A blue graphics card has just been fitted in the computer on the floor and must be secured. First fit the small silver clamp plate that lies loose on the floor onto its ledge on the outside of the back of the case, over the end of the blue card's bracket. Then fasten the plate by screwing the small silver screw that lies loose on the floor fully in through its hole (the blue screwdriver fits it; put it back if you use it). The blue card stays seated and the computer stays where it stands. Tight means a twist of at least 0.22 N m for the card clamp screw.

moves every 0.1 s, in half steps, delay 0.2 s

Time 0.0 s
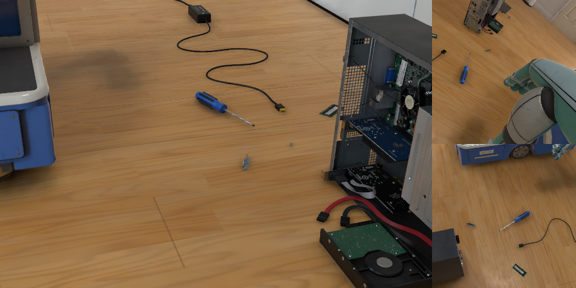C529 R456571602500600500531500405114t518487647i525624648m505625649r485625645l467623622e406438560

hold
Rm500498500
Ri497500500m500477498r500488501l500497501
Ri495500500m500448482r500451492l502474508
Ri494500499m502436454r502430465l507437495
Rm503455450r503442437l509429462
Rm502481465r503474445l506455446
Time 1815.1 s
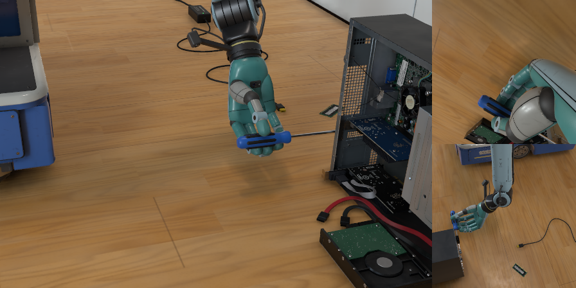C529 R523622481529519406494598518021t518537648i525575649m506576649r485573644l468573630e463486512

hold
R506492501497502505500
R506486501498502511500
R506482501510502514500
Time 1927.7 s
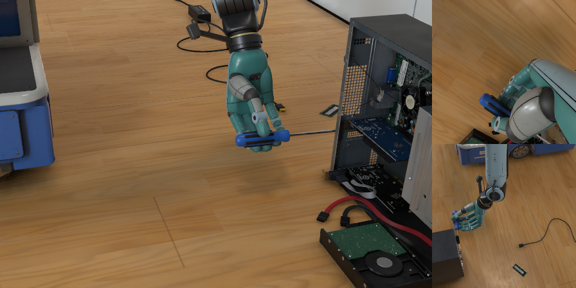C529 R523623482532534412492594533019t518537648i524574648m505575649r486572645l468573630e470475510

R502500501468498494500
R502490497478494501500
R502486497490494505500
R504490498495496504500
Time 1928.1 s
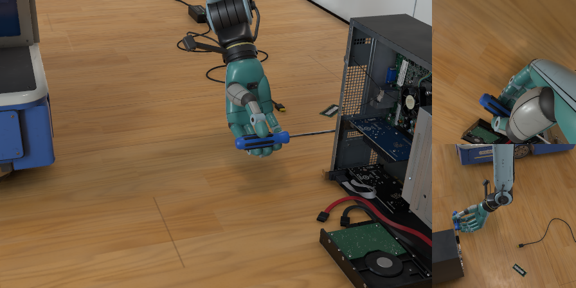C529 R523623481533517407496599517019t518537648i524574648m505575649r486573645l468573630e465485514

R503494499
hold
Rt498519494i501490497r499497499
hold
hold
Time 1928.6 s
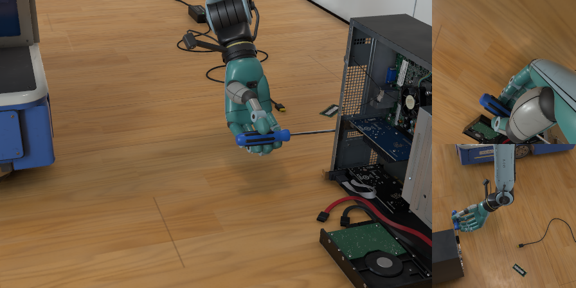C529 R523622481535515408494599514019t518537648i525574648m505575649r485573645l468573630e465485515

R503492499499498506500
R503486495499496509500
R503482495510496514500
R503484495524498515500
R504486498535500515500
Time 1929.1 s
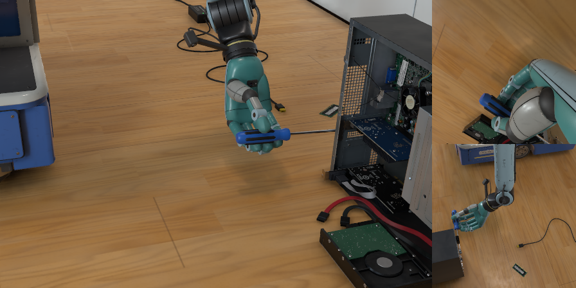C529 R523621480536517408490598514019t518537648i525574648m505575649r485573645l468573630e466483514

R504490498539502512500
R504500493533498504500
R504512490521496492500e516474474
R502518492499496486500
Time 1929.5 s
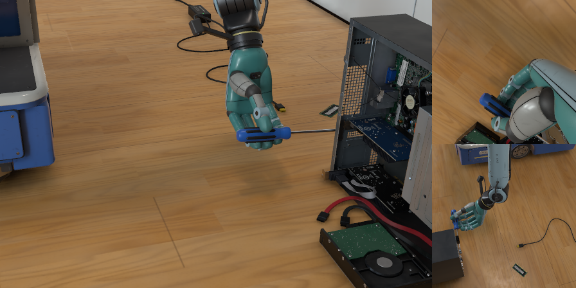C529 R523620480534535413484594532019t518537648i525574648m505575649r485572645l468573630e471472510

R501516498482498484500
R501514503468498483500
R501510506463500484500
R501504510469504490500
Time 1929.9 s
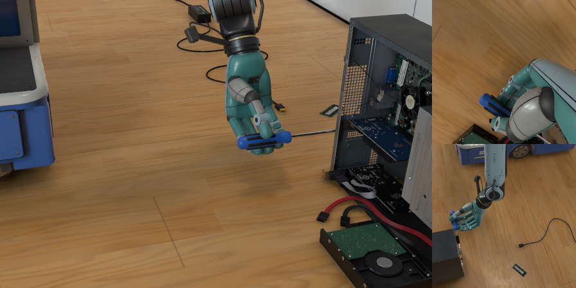C529 R524623479538529412490596528019t518537648i525574648m505575649r485572645l468573630e470476510

R499496516480508497500
R499492516490508501500
R500494512
hold
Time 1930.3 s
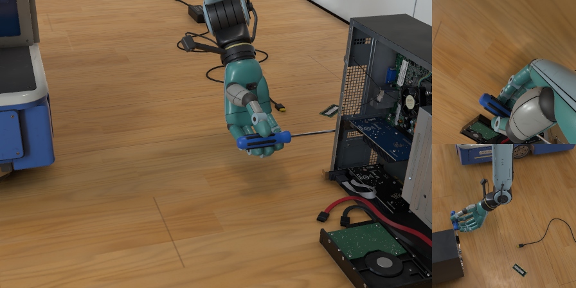C529 R523622480536516408494599515019t518537648i525574648m505575649r485573645l468573630e465484514

hold
hold
R501492506498504503500
R502486508499506509500
R502484508510506514500
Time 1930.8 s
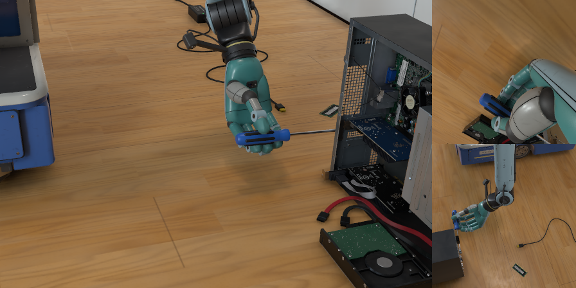C529 R523622481535515408494599514019t518537648i525574648m505575649r485573645l468573630e465485515

R502484504524504515500r501496499
R503486499537504513500
R503490495540502511500
R504504490534496498500
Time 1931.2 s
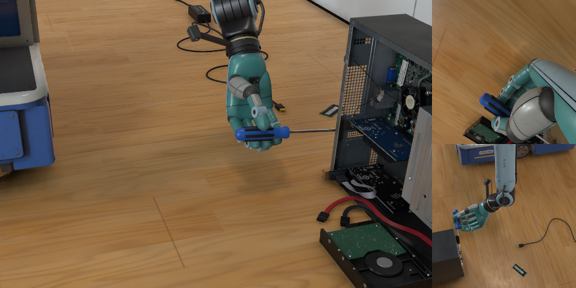C529 R523620482531523408488597520019t518537648i525574648m505575649r485572645l468573630e469478513

R502520485523492486500
R502524489502492482500
R501520494483494482500
R502514501467498485500
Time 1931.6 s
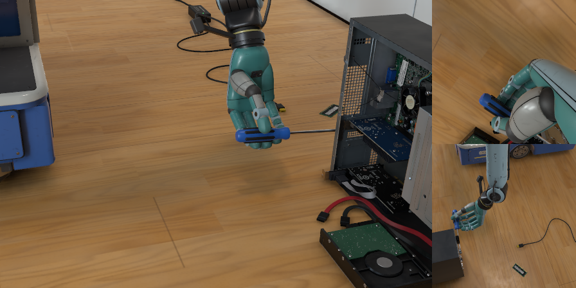C529 R523622481534537413488593535019t518537648i525574648m505575649r485572645l468573630e471472509

R501508503462500486500
R500500507469502493500
R499490509478504501500
R499488509490504505500
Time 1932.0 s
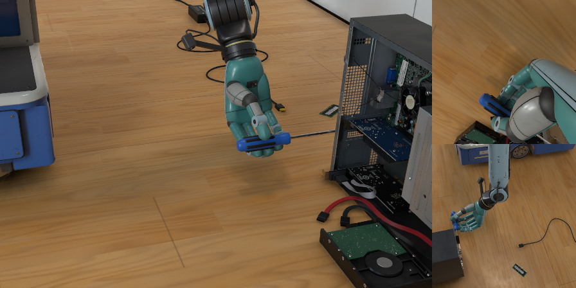C529 R523624480537521409496598521019t518537648i525574648m505575649r485572645l468573630e466483513

R500490507
Ri499491498r500496498
hold
hold
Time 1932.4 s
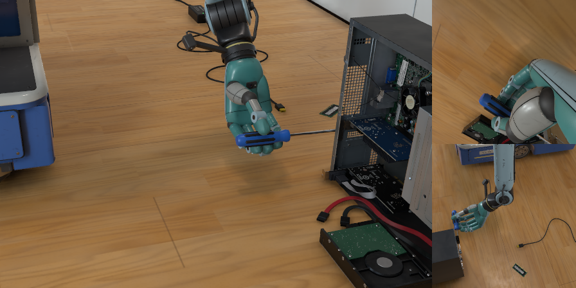C529 R523622481535516408494599515019t518537648i525574648m505575649r485572645l468573630e465485515

hold
R501506506501502494500
R502512508505504491500
R500510507516504493500
R502502504528502501500
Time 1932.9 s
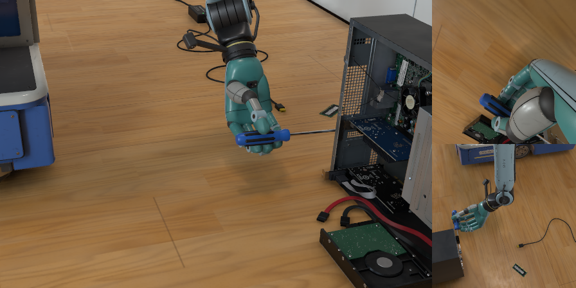C529 R523622481534516407495599515019t518537648i525574649m505575649r485573645l468573630e464486515

R503492499538500507500
R502488497539498512500
R504476493528496520500
R505468489511492523500
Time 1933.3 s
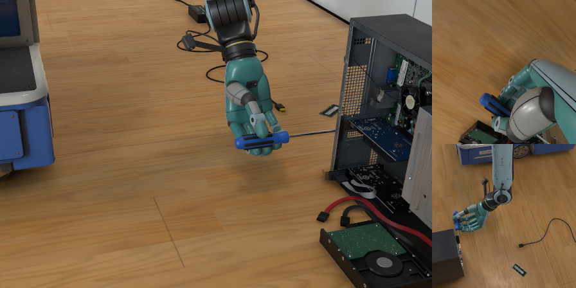C529 R523624482533528410495596528019t518538648i525574649m505575649r485572644l468573630e469477511

R505474491491492515500
R504486493474494505500
R503500499464496494500
R501506503461498488500
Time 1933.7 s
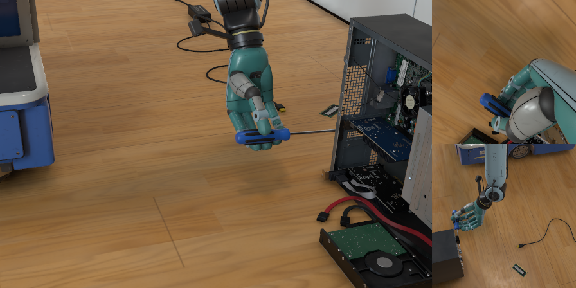C529 R523620480534536413485593533019t518538648i525574649m505575649r485573644l468573630e471472510

R500510507472502485500
R499514509484504483500
R499512509
hold
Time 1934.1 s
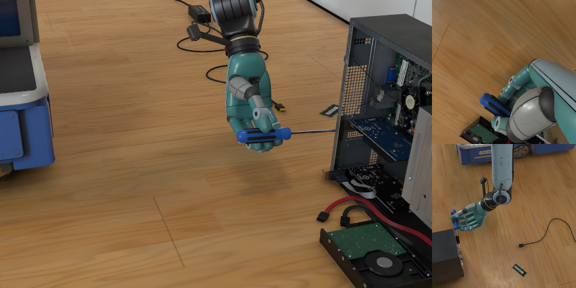C529 R523621480535518408490598516019t518538648i525574649m505575649r485573644l468573630e466483514

hold
hold
hold
R502494508499506502500
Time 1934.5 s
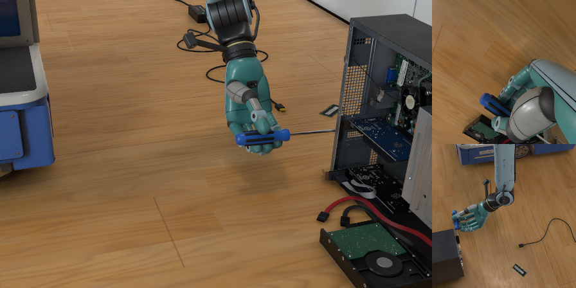C529 R523622481535516408494599514019t518538648i525574649m505575649r485573644l468573630e465485515

R502492513501510506500
R502488513512510507500
R502488508524506510500
R503488502536504510500
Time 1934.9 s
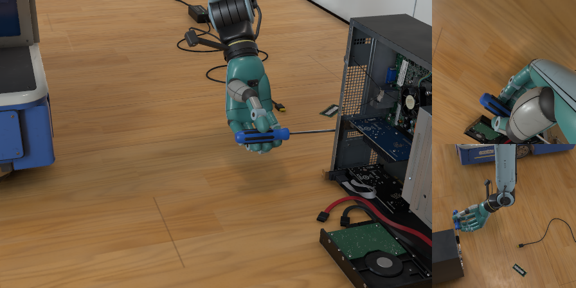C529 R523621482531517407492599515019t518538648i525574649m505575649r485573644l468573630e465485515

R502490497540502511500
R505498484533492504500
R505506473521482496500
R503512476499482490500
